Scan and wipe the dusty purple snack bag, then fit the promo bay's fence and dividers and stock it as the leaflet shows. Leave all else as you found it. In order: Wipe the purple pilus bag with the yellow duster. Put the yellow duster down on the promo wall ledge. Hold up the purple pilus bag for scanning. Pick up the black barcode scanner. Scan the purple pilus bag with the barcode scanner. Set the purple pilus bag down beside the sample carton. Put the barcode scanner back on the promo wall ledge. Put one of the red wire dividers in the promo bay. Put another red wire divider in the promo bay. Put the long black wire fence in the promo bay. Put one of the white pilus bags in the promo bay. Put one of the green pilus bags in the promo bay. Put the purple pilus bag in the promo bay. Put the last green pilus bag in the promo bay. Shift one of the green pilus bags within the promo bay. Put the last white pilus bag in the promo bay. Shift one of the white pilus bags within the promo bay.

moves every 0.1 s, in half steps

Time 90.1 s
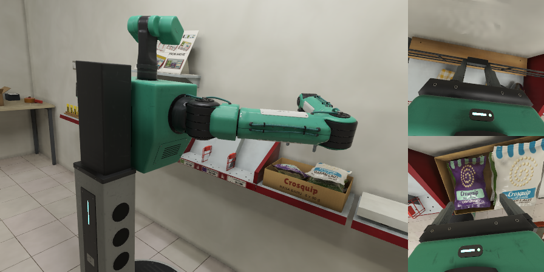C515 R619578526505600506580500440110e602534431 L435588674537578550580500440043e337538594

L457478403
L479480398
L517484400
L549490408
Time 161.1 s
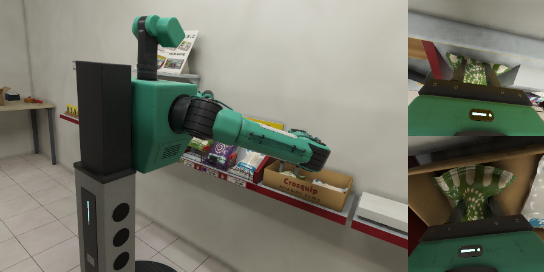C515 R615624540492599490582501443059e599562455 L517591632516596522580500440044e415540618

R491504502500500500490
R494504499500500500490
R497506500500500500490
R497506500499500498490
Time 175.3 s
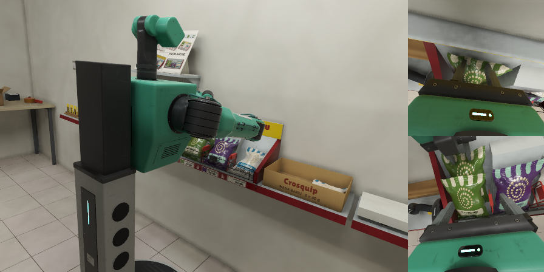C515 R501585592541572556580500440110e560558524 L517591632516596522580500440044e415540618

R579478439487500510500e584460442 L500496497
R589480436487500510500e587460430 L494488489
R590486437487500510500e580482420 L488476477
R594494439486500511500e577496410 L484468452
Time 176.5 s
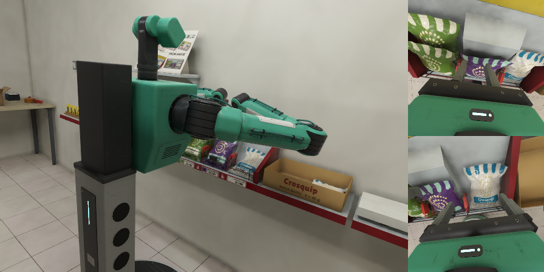C515 R562582556523592532581501441110e600551466 L534584592516596523580500441044e436537613

R597500443487500510500e516482411 L583498431
R594500445484500509500 L587498435
R594498445486500508500 L589498439
R594500445487500510500 L588502441
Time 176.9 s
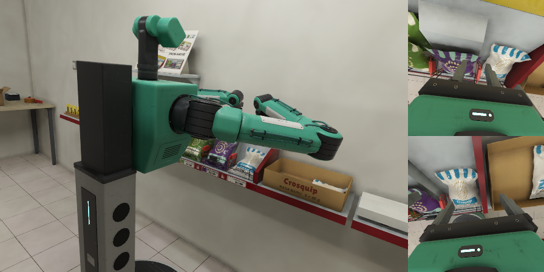C515 R583582544516596522581500441110e603548447 L554584579516596523581501441044e457536603

R594500445487502510500 L589510446e585504437
R594498445486502508500 L583534458e579512436
R594498445486500508500e499490458 L576554471e566526438
R594498445486500508500e498490467 L556558485e547532452
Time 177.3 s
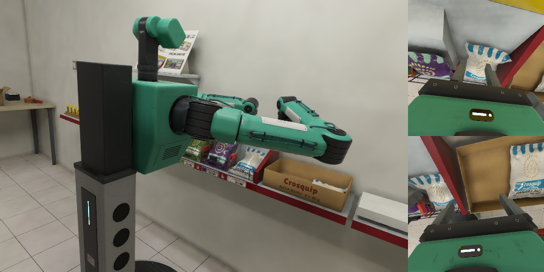C515 R604583533509599513581501441110e602546435 L572592570516596523580501441044e473539590

R594496445486500508500e498488477 L535542494
R589500446487500510500e498496484 L513524500
R592502446487500510500e500496493
R593510451486500508500e500498500
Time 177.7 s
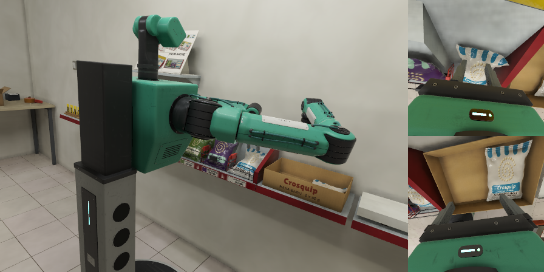C515 R624583521501600503581501441110e602544430 L575597570516596523580500440044e477542586

R594522455486502508500e503500518
R588540464486502508500
R581552475486500508500 L497498500
R564550482489500506500
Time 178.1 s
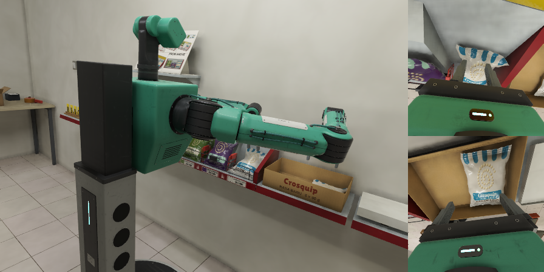C515 R643593514493600493580501440110e602545435 L575597570517596523580500440044e477542586

R544536489492500503500
R521518494
hold
R496498501499500498500
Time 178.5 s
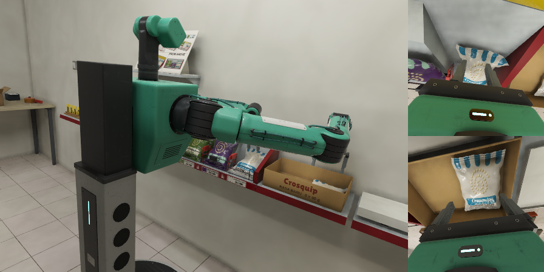C515 R648597513492599491580501440110e603546438 L575597570517596523580500440044e477542586

R496496501
hold
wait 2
R496496501
R493494500
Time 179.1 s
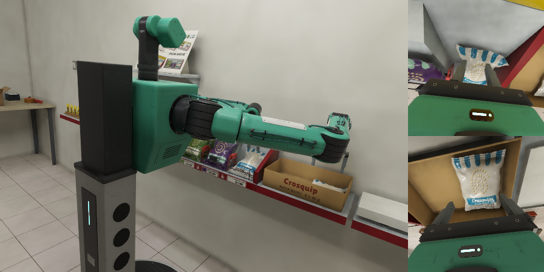C515 R647597513492599490580500440110e603546439 L575597570517596523580500440044e477542586

hold
R497496500
hold
hold
R498516504 L501512494
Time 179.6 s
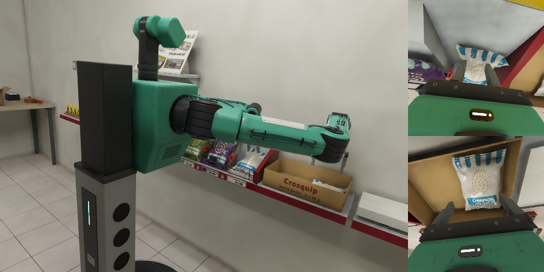C515 R647596513492599490580500440110e603546439 L575597570517596523580500440044e477542586

R502536509 L504526489
R506560515499502498500 L506536488
R507572520 L506534491
R502570516 L507528500
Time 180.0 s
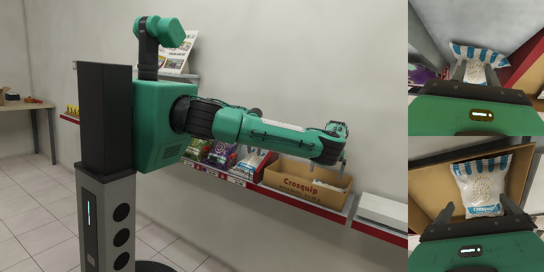C515 R649608517493599490580500440110e602551443 L577604568516596523580500440044e478546584

R500556507e496516518 L509518508
R500548503 L508512514
R498546501 L509508516
R498544501 L508498517
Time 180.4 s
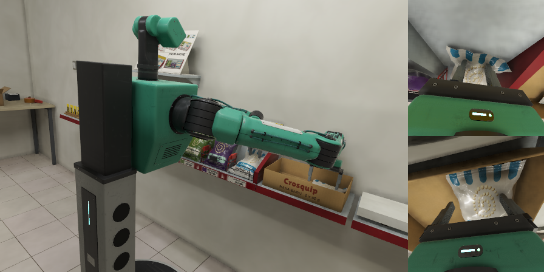C515 R649620517493599490580500440110e601555446 L579606570516596523580500440044e480548582

R498534501 L506488518
R498520501 L504480519
R497510500500502500467 L506478521
R502504496 L507478522
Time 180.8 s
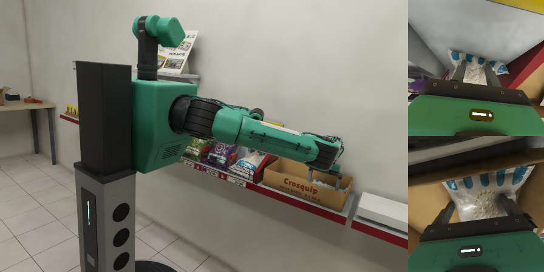C515 R649624518494599490579499439107e601556447 L580603573516596522580500440044e480546582

R508504491501500502460 L507478520
R508504491502498503490 L506476518
R507504490502500503490 L504476519
R509504488501500502490 L506476521
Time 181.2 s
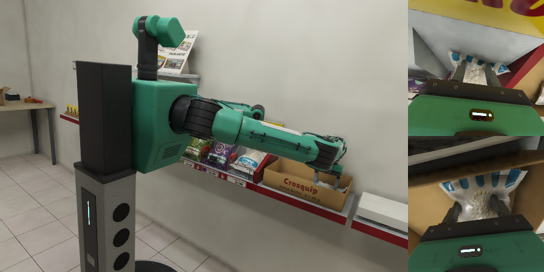C515 R651624516494599490580499440076e601556446 L581599576516596522580500440044e481544581

R510504487501500502490 L504478519
R512506489501500502490 L504476519
R512506489501500502490 L506476518e505480494
R509504488501500502490 L506476518
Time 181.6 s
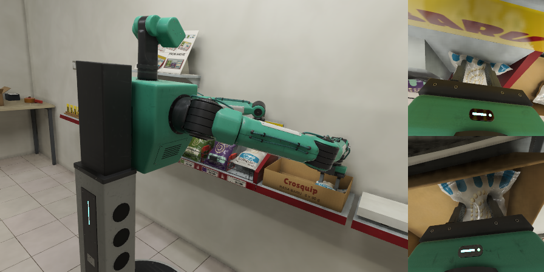C515 R654624514493599490579499439053e601556447 L583594579516596522580500440044e481541581

R509504488501500502490 L505480516
R506504491501500502490 L501488512
R500504497501500502490
R499504498500500500490 L499496506
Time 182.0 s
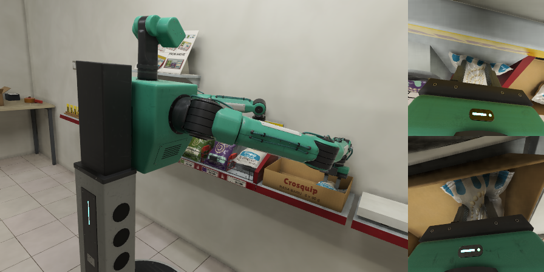C515 R656624513493599490579500439037e601556447 L583592581516596522580500440044e482539581

R498504497500500500490
R496504498501500502490
R496500498501500502490
R496488498501500502490
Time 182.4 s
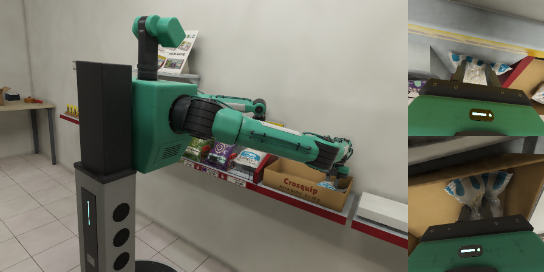C515 R656624512493599490579499439024e601556446 L584592581516596522580500440044e482539581

R493470498501500502490
R493454498501500502490
R493442498501500502490
R492434493500500500491
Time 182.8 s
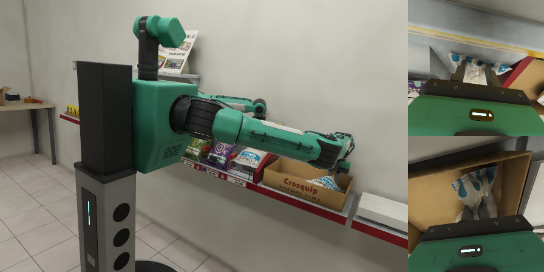C515 R656616512493599490579500439014e602553444 L584592581516596522580500440044e482539581

R491432492500500500493
R491444492500500500493e503474490
R492458493500500500494e502482496
R494476495500500500494e502494503
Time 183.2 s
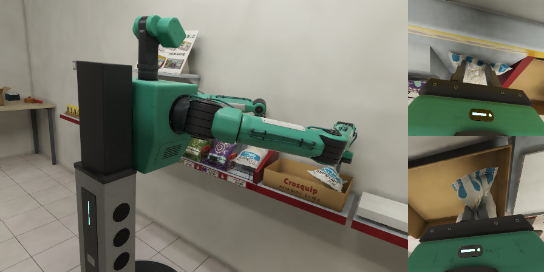C515 R655605510493599491579500439011e602548440 L584592581516596522580500440044e481539581

R494490499500500500494e502502509
Re502500509
hold
hold
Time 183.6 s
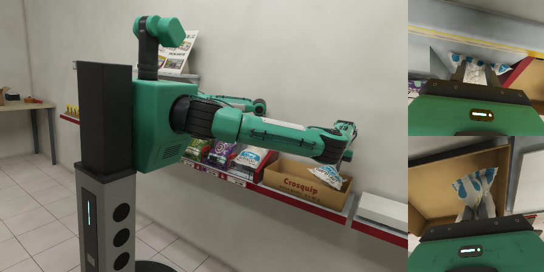C515 R654604510493599491579500439010e602548440 L584592581516596522580500440044e481539581

hold
hold
hold
hold
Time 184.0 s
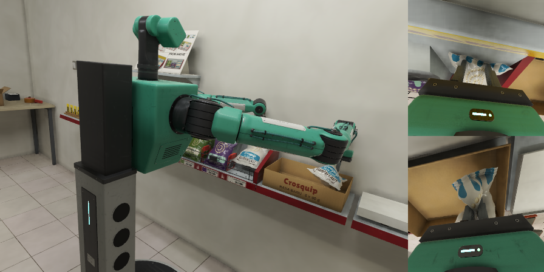C515 R654604510493599491579500439010e602548440 L584592581516596522580500440044e481539581

hold
R489474498505500496500
R478448501510500493500
R467422502518500487500
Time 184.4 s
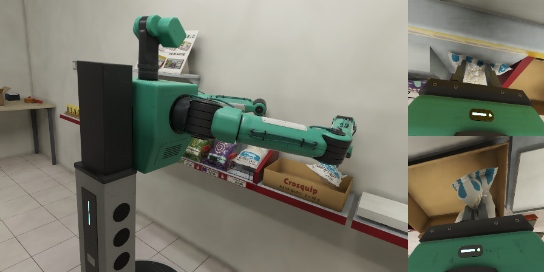C515 R652599510496600494579499439010e602547436 L584592581516596522580500440044e481539581

R454408509521500484500
R436414518524498482500
R420430530527498482500
R408456541527500482500
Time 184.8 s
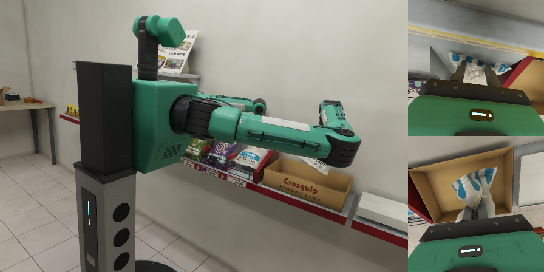C515 R640582514510599511580499440010e600543422 L583592581516596523580500440044e481539581

R403476547525500484500e493494470
R398488551524498482500
R398492551525498484500
R397494552524500485500
